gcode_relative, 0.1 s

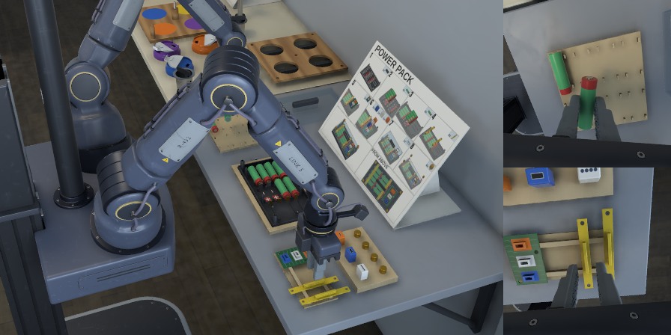R 405 -358 67, 0 0 -100, -2 -100 0, 22. L 433 252 76, -4 1 -100, 95 -32 -4, 17. Base. Camera -120 -1261 1169, 30 72 -63, 93 -37 2

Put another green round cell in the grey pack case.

T2 G91 G1 X0.5 Y-17.6 Z0.1 A0.9 B1.0 C-10.2 S0.2
